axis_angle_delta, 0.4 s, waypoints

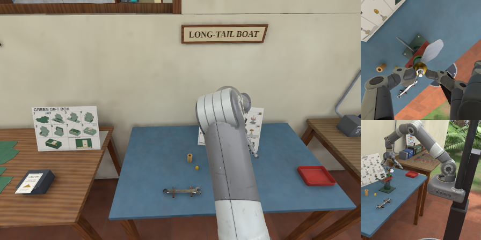R 646 -141 229, -5 -4 -100, -78 -62 7, 19, tips 0 -22 158, 30 125 157, 0 20 160, -30 125 157. Base. Camera 26 154 928, 78 -2 -63, -3 -100 0

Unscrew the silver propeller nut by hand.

position: 0.0 0.1 0.0; rotation: 0.00 0.00 -1.00 39.4; gripper: 1.9; thumb: 0.0 0.0 0.0; index: 0.0 0.0 0.1; middle: 0.0 0.0 0.0; ring: 0.0 0.0 0.0
base: 0.0 0.0 0.0
